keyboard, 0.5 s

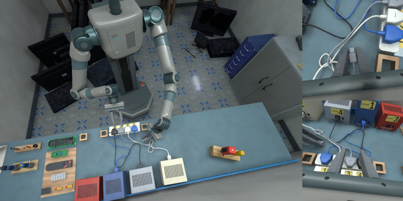R -206 1008 266, 14 61 -78, -98 0 -17, 42. L -20 1131 185, -50 82 -27, -48 0 88, 24. Base. Camera 1150, 3 91 42, 100 -3 0

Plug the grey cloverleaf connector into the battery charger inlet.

L> d1 r10 x24
